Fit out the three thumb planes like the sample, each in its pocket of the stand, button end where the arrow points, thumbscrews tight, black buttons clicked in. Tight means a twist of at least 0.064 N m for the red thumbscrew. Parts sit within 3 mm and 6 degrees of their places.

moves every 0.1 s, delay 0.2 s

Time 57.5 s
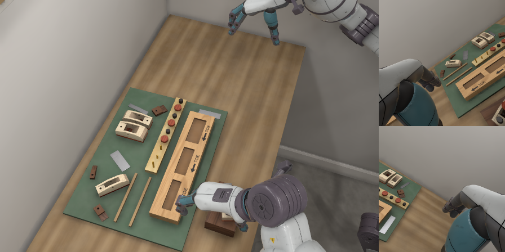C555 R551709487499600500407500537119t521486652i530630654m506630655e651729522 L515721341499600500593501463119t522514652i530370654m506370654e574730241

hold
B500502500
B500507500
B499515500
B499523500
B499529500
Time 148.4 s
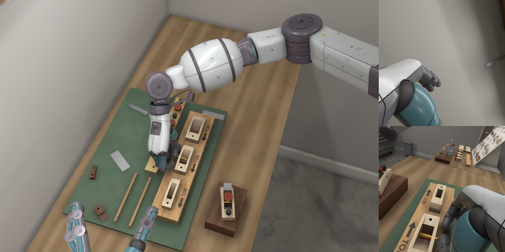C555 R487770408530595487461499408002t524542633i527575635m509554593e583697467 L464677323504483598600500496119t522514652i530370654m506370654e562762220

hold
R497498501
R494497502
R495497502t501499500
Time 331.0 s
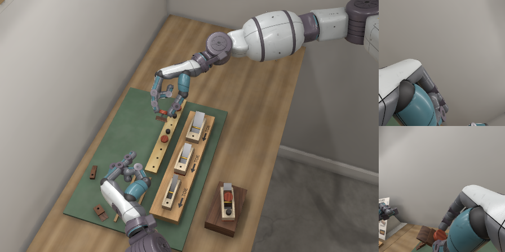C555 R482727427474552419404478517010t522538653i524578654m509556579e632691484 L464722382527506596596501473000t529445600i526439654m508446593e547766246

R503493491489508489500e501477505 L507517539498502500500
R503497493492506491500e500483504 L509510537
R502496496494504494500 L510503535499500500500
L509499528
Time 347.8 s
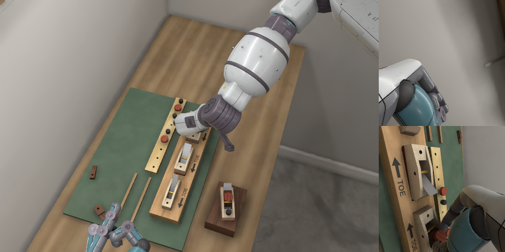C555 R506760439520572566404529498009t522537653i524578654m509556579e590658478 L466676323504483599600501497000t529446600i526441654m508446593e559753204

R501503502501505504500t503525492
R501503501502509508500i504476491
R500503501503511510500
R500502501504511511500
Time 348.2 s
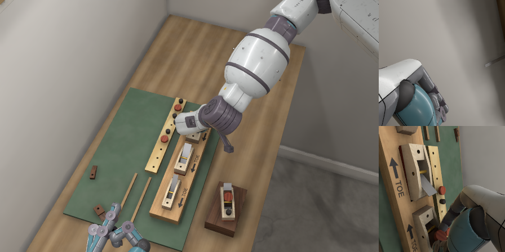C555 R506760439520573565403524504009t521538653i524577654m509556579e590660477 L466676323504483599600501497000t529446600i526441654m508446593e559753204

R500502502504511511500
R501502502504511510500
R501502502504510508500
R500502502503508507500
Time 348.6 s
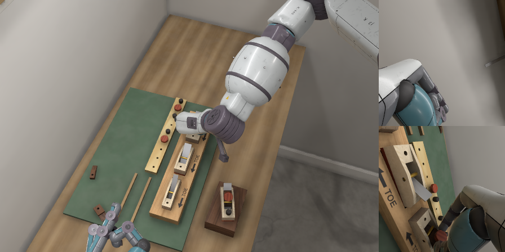C555 R506760439520573565402509520009t519538652i524577654m509556579e588665476 L466676323504483599600501497000t529446600i526441654m508446593e559753204

R500502502502506506500
R501502503502506505500t508525492
R501502503502506505500
R500503502502506505500
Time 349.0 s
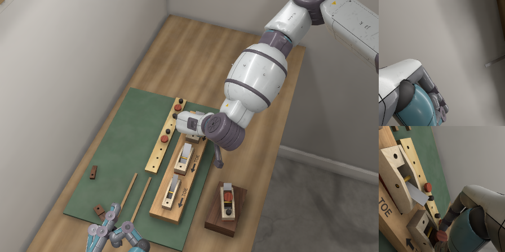C555 R506760439520573565404500530008t517538652i524577654m509556579e586668475 L466676323504483599600501497000t529446600i526441654m508446593e559753204

R500503502502504504500
R501502503502503503500t510525492
R501502503501502502500
R501502503501502502500
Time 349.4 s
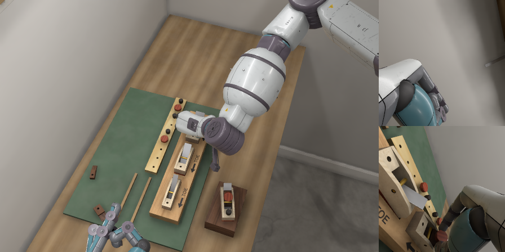C555 R506760439520573566407494535008t518538652i524577654m509556579e584670474 L466676323504483598600501497000t529446600i526441654m508446593e559753204

R500502503501502502500
R500502502501503502500
R501502502501503502500
R501503502501502502500
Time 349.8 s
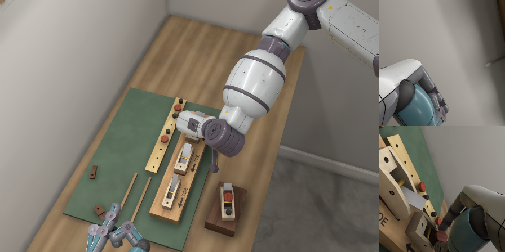C555 R506760439520573566408491538009t519538653i524577654m509556579e584671474 L466676323504483599600501497000t529446600i526441654m508446593e559753204

R501503503501502502500
R501502503t510526492i504477492
R500502502500502502500
R500502502501502502500
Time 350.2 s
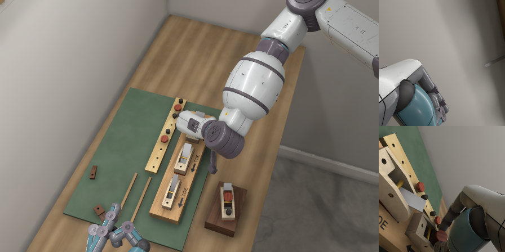C555 R506760439520572566409489540009t519538653i524577654m509556579e583672474 L466676323504483598600501497000t529446600i526441654m508446593e559753204

R501503502501502501500
hold
R500502503
hold
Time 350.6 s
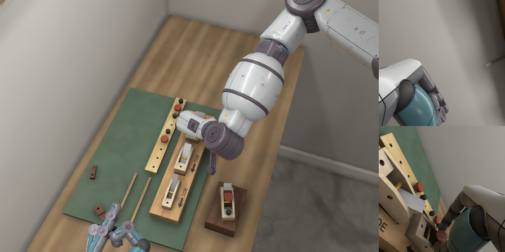C555 R506760439520572566410487541008t519538653i524577654m509556579e583672473 L466676323504483599600501497000t529446600i526441654m508446593e559753204

R500500501500500500500t510526492
hold
R500501501
hold
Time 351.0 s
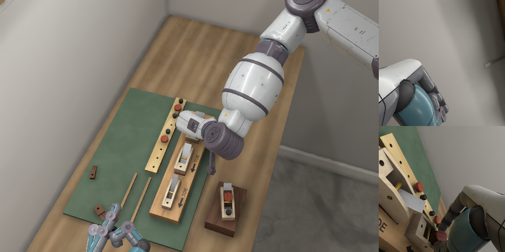C555 R506760439520572566410487541009t520538653i524577654m509556579e583672473 L466676323504483599600501496000t529446600i526441654m508446593e559753204

hold
R500500500500500500500
Rt510526491
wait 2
R500500500500500500500
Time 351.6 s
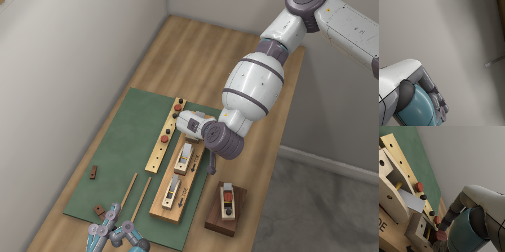C555 R506760439520572566410487541009t521538653i524577654m509556579e583672473 L466676323504483599600501496000t529446600i526441654m508446593e559753204

hold
hold
hold
Rt507522493i502480493
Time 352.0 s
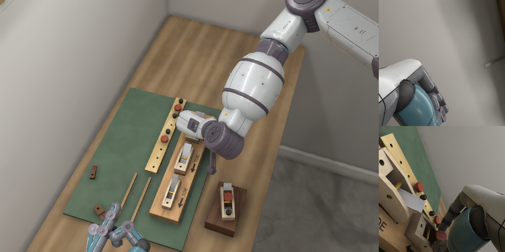C555 R506760439520572566409488541009t522538653i524577654m509556579e583672474 L466676323504483599600501497000t529446600i526441654m508446593e559753204

Rt503509498i501492498
Rt500499500i501500500
Ri501501500
Ri500501500
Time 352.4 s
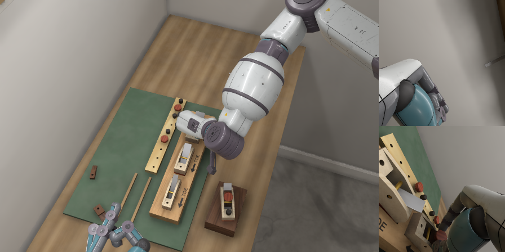C555 R506760439520572566409488541011t522536653i524578655m509556579e583672474 L466676323504483599600501497000t529446600i526441654m508446593e559753204

Rt500500499
Rt500498500i499502500
hold
Ri500502500
Rt500498500i500501500m500499503
Ri500501500m500498508
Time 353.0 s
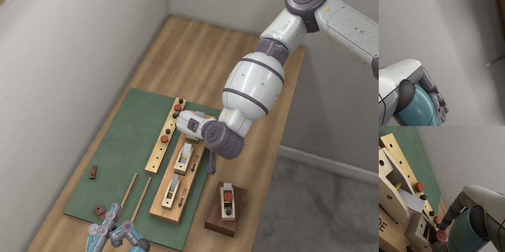C555 R506760439520572566410487541014t522534653i523581655m509556579e583672474 L466676323504483599600501497000t529446600i526441654m508446593e559753204

Rm500498509
Ri499501500m500499509
Rt500499500i499502500m500500503
R500499500i499502500m500500503
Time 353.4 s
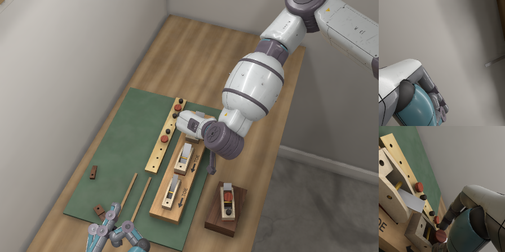C555 R506760439520572566410487541015t522532653i524582655m509554587e583672473 L466676323504483599600501497000t529446600i526441654m508446593e559753204

R499498500500501501500m500500503
R498494496498501501500i500501500
R496490491496500501500m500501502
R495488486492498501500
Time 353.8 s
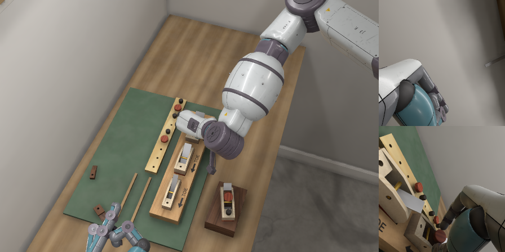C555 R506760439520573566410487542017t522532653i523584655m509553591e583672474 L466676323504483599600501497000t529446600i526441654m508446593e559753204

R494489482487497501500
R493493481484496501500e513494507
R493495480483495502500e515495508
R493497479483494503500e517498508
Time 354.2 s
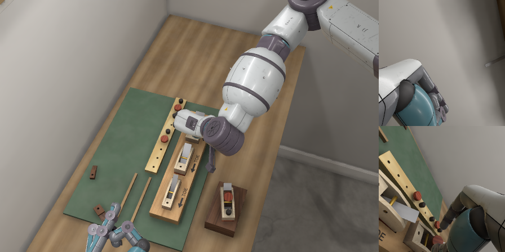C555 R503755432517581556409491540018t522532653i523585655m509554593e586670475 L466676323504483598600501496000t529446600i526441654m508446593e559752204

R493499479482494504500e518501508
R493501482484495503500
R495506485486496503500
R497507490490497502500
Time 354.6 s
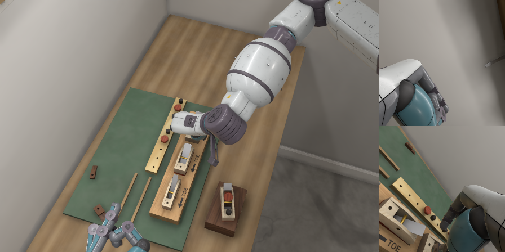C555 R500755422509593535406497534018t522532653i523585655m509554593e592670478 L466676323504483599600501496000t529446600i526441654m508446593e559753204

R499507494495498502500
R499505498498499501500
hold
hold
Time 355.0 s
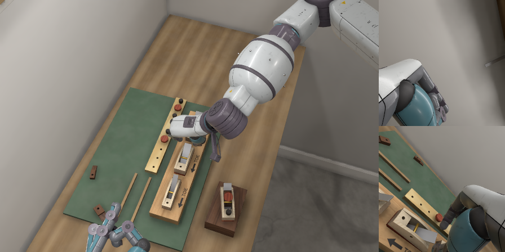C555 R499757418506596527405498531018t522532653i523585655m509554593e594672479 L466676323504483599600501497000t529446600i526441654m508446593e559753204

hold
hold
R501503498
R501505497
R501506497
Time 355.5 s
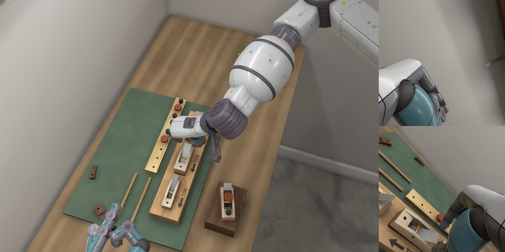C555 R499758418506596526405498531018t522532653i523585655m509554593e594672479 L466676323504483599600501497000t529446600i526441654m508446593e559753204

R500505498500499500500
R500505499
R500504500
hold
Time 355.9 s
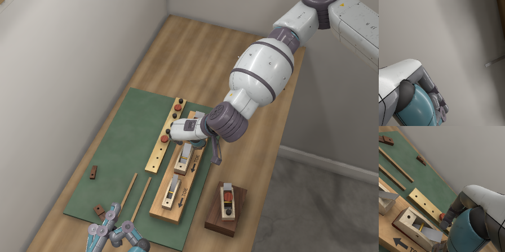C555 R499760417506596526405498530018t522532653i523585655m509554593e594673479 L466676323504483599600501497000t529446600i526441654m508446593e559753204

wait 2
Rt500503500i500497500
Rt500504500i500496500
Ri500496500
Rt500504500i501496500
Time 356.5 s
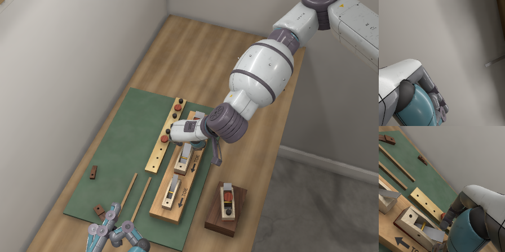C555 R499761417506596526405498530016t522533653i523583655m509554593e594674479 L466676323504483599600501497000t529446600i526441654m508446593e559753204

Ri501496500
Rt499503500i500496500
Rt499503500i500496500
Rt500502499i500498499
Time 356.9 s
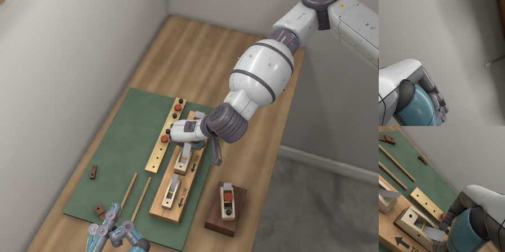C555 R499761417506596526405498530009t522537653i524579655m509554593e594674479 L466676323504483599600501497000t529446600i526441654m508446593e559753204

Rt501505498i501495498m500500496
Rt501506498i501494498
Rm500499496
Rm500500496
Rm500500496
